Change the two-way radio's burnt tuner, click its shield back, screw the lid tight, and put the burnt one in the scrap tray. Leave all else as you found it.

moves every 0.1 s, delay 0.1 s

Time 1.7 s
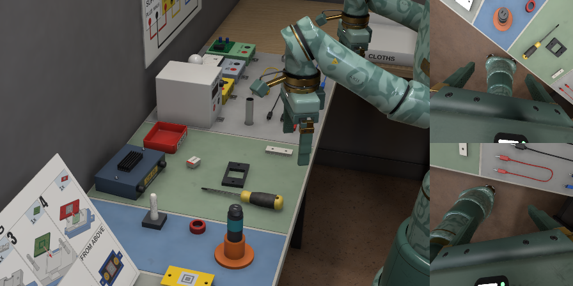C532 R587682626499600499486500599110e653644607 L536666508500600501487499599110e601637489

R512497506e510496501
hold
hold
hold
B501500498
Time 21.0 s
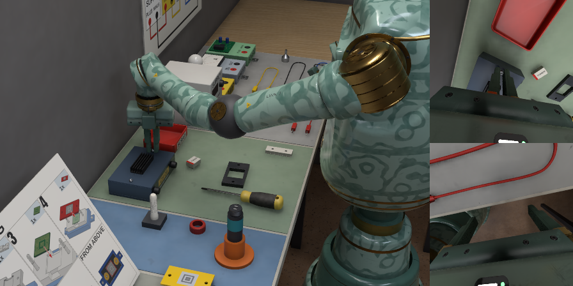C532 R586734650500600500527500596110e636692599 L459717585500600501600500505007e506662529

L501499499500439500500
L501499499500440500500
L501499499500440500500
L501499499500440500500
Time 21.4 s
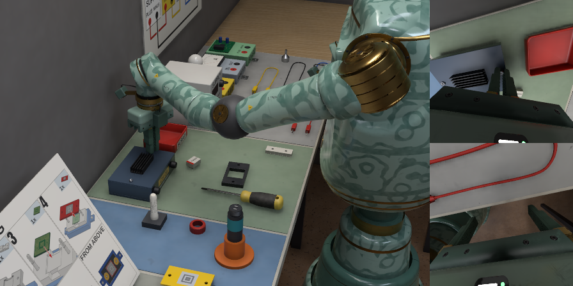C532 R586734650500600500527500596110e636692599 L459717585500600500560500580007e507663530

L501499499500440500500e502502502
L501499500500440500500
L501499500500439500500
L501499500500439500500
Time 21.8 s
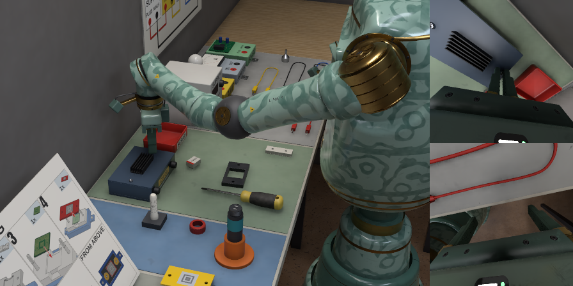C532 R586734650500600500527500596110e636692599 L459717585500600500477500597007e508663531

L501499500500440500500
L501499500500448500512
L501499500500488500500
L501499500500532500500e496499495
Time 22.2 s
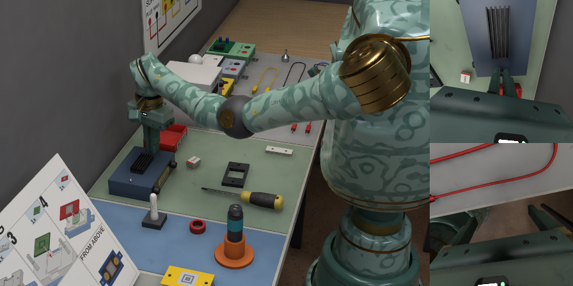C532 R586734650500600500527500596110e636692599 L459717584500600500412500548007e511665534

L500500500500556500500
L500500500500561500500
L501500500500561500500
L500499500500560500500
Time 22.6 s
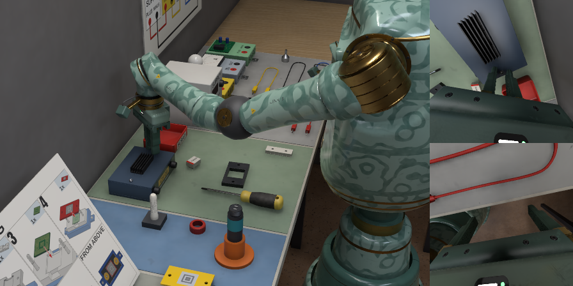C532 R586734650500600500527500596110e636692599 L459717585500600500457500590019e509664532

L500500499500560499500
L500500500500560499500
L500500500500560500500
L500499500500560500500
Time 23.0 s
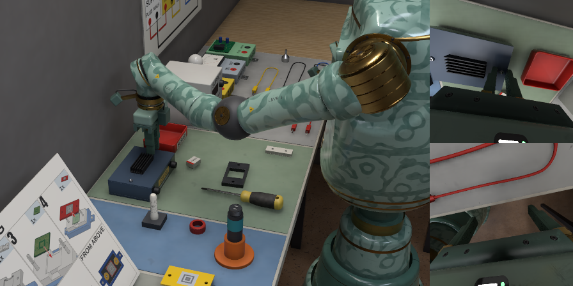C532 R586734650500600500527500596110e636692599 L459717585500600500542500591019e508663530

L500499500500561500500
L500500500500561500500
L500500500500560500500
L500499499499560500500
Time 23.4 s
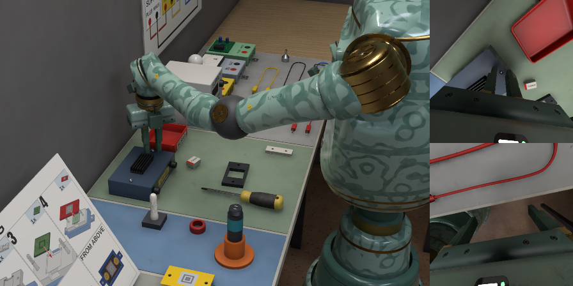C532 R586734650500600500527500596110e636692599 L459717585500600501597500526019e506662529

L500499499499560500500e495495497
L501500500500561500500
L500500500500561499500
L500499500500560499500
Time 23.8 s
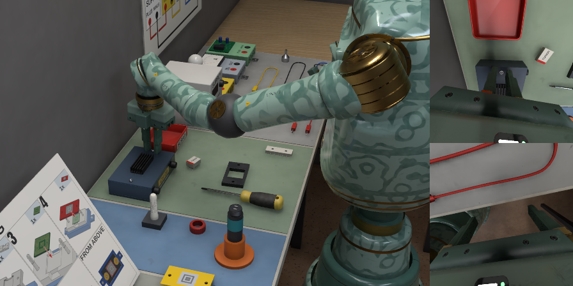C532 R586734650500600500527500596110e636692599 L459717584500600500582500443019e505661528

L500499500500560500500
L501500500500560500500
L501500500500560500500
L500499500500561500500
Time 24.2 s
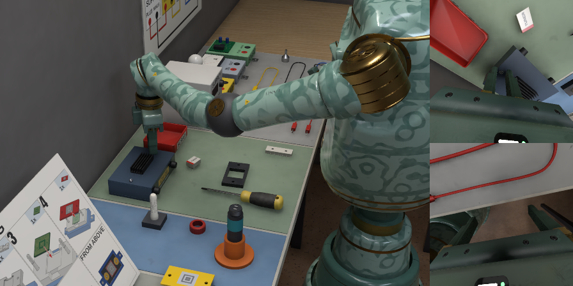C532 R586734650500600500527500596110e636692599 L459717585500600500509500400019e504660528

L500499500500561500500
L500500500500560500500
L500500500500560499500
L500499500500556499500
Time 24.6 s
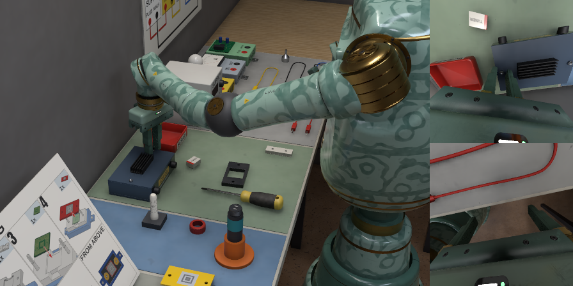C532 R586734650500600500527500596110e636692599 L459717585500600500429500430019e504660527

L500499500500536500500
L500500499500514500500
hold
hold
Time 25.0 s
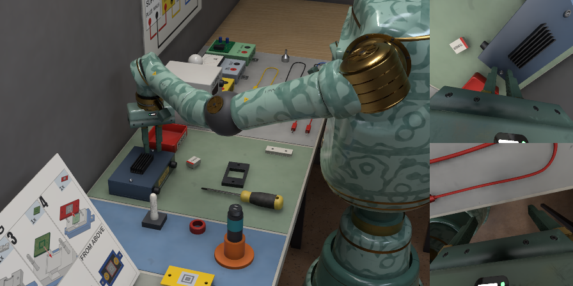C532 R586734650500600500527500596110e636692599 L459717585500600500403500476019e503659527

L500499501500476501481
L500499500500451501500
L500499500501440500500
L501499500501440500500e499500499
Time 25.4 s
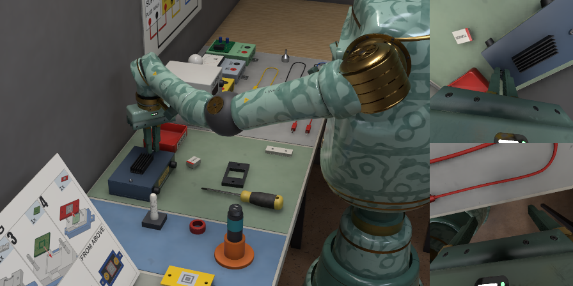C532 R586734650500600500527500596110e636692599 L459717585500600500411500455008e504659527

L501499500500440500500
L501500500500439500500
L501500500500439500500
L501500500500440500500
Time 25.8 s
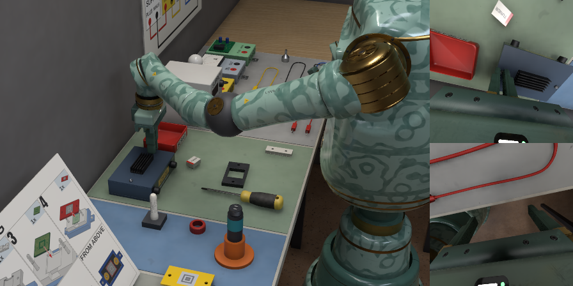C532 R586734650500600500527500596110e636692599 L459717585500600500488500401007e504660527

L501500500500440500500
L501500500500440500500
L501500500500440500500
L501500500500439500500
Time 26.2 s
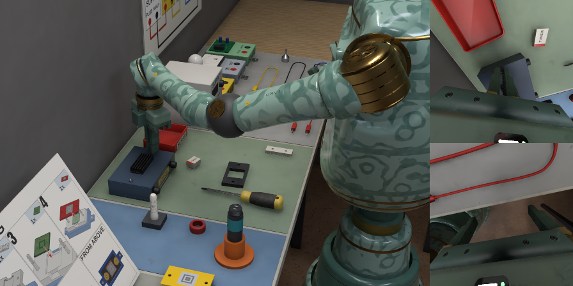C532 R586734650500600500527500596110e636692599 L459717585500600500568500427007e505661528

L501500500500439500500
L501500500500440500500
L501500500500440500500
L501500500500440500500e501501500
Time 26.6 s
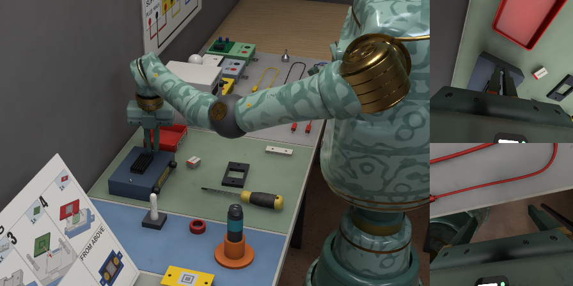C532 R586734650500600500527500596110e636692599 L459717585500600500600500506007e506662529

L501500500500440500500
L501500500501439500500
L501500500500439501500
L501500500500440500500
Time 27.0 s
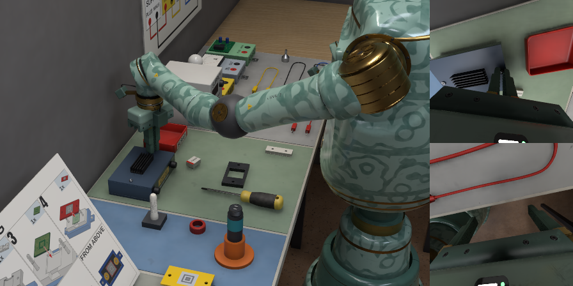C532 R586734650500600500527500596110e636692599 L459717585500600500559500580007e507662530

L501500500500440500500
L501500500500440500500
L501500500500440500500
L501500500500439500500e503502502
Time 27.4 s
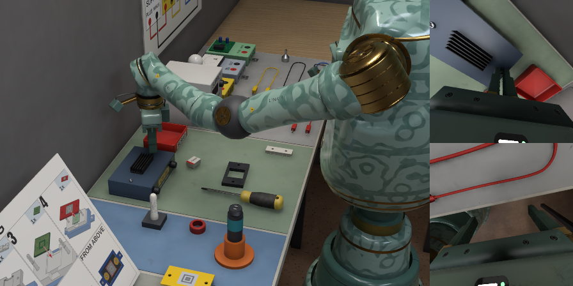C532 R586734650500600500527500596110e636692599 L459717585500600500477500597007e508664532

L501500500500439501500
L501500500500448501512
L501500500500489500500
L501500500500532499500
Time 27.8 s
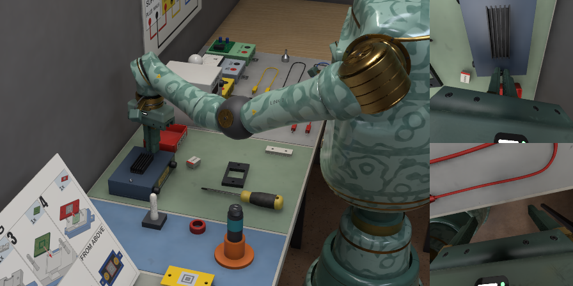C532 R586734650500600500527500596110e636692599 L459717585500600500416500554007e510665533

L501500500500556499500
L501500500500561500500
L501500500500561500500
L500500499500560499500
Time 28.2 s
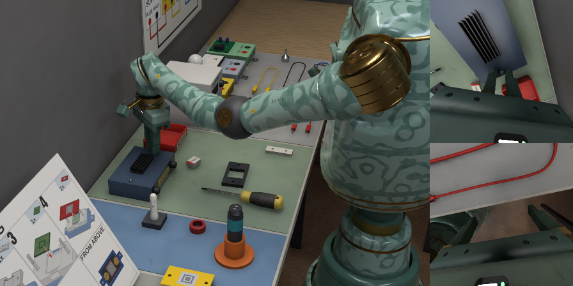C532 R586734650500600500527500596110e636692599 L459717585500600500457500590019e509664532

L499500499500560499500e494493495
L500499500500561499500
L500499500500561500500
L500500500500560500500
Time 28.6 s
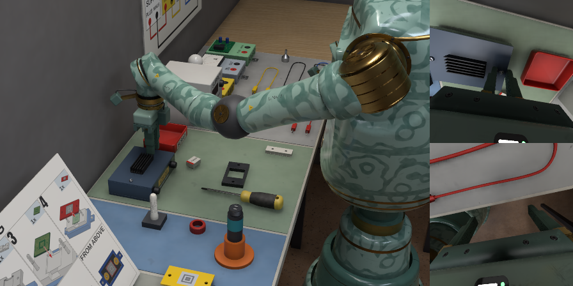C532 R586733650500600500527500596110e636692599 L459717585500600500542500591019e507662530

L500499500500560500500
L500499500500560500500
L500499500500560500500
L500500500500561499500
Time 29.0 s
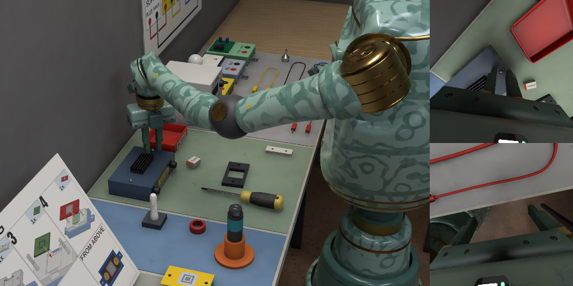C532 R586734650500600500527500596110e636692599 L459717585500600500596500526019e506662529

L500500499500561500500
L500500499500560500500
L500500500500560500500
L500499500500560500500
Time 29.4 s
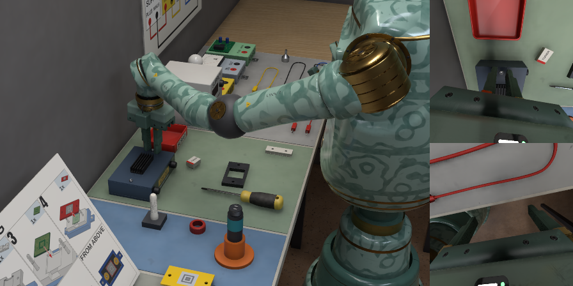C532 R586734650500600500527500596110e636692599 L459717585500600500582500443019e505661528

L501499500500560500500
L500499500500561500500
L500500500500561500500
L500500500500560500500
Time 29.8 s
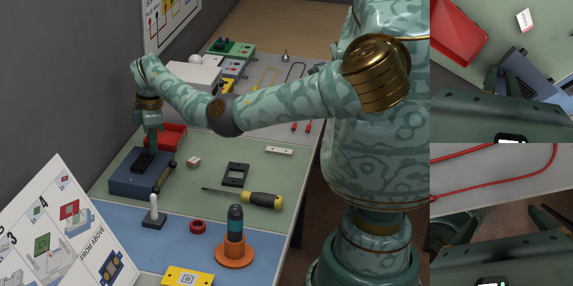C532 R586733650500600500527500596110e636692599 L459717585500600500508500400019e504660528

L501500500500560500500
L500499500500560500500
L500499500500560500500
L500500499500556500500
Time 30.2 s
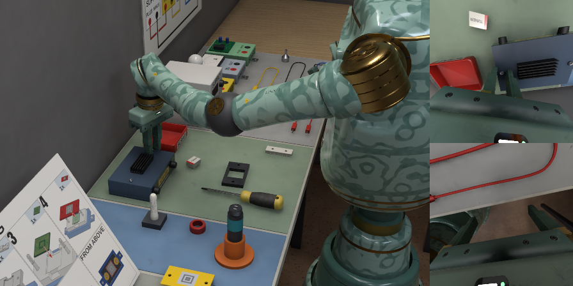C532 R586734650500600500527500596110e636692599 L459717585500600500429500430019e504659527

L500500500500536500500
L500499500500514500500
hold
L500500500500500500500
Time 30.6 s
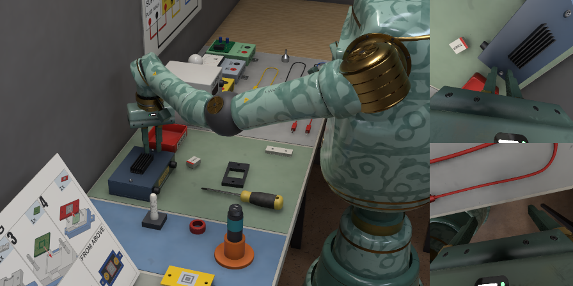C532 R586733650500600500527500596110e636692599 L459717585500600500403500476019e504659527

hold
hold
L501499500500476500481
L501499500500451500500e499499498
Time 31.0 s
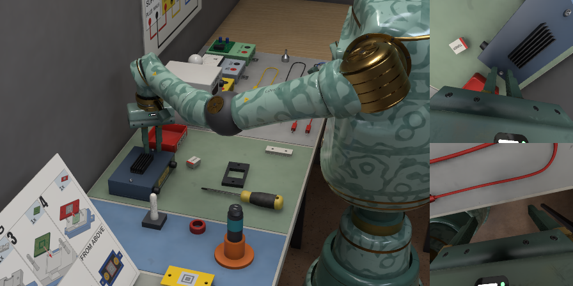C532 R586734650500600500527500596110e636692599 L459717585500600500403500476019e504659527

L500499500500440500500
L501499500500440500500
L501499500500440500500
L501499500500439501500
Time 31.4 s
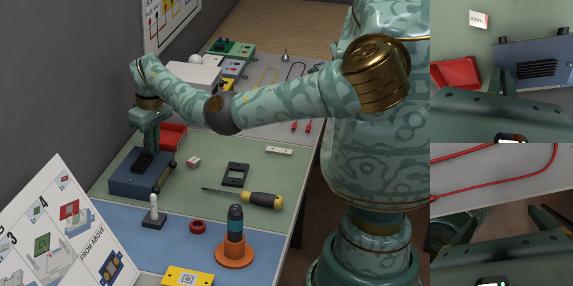C532 R586734650500600500527500596110e636692599 L459717585500600500447500415008e503659527

L501499500500439501500
L501499500500440500500
L501499500501440500500
L501499500501440500500
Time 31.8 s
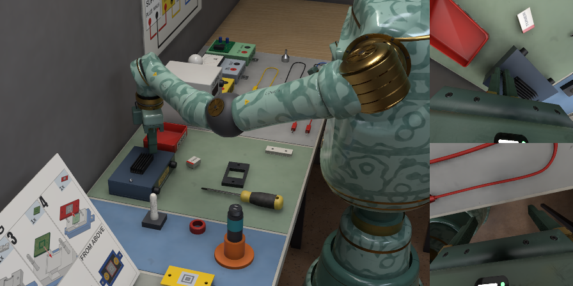C532 R586733650500600500527500596110e636692599 L459717585500600500531500405008e504660528

L501499500500440500500
L501499500500440500500
L501499500500439500500
L501499500500439500500
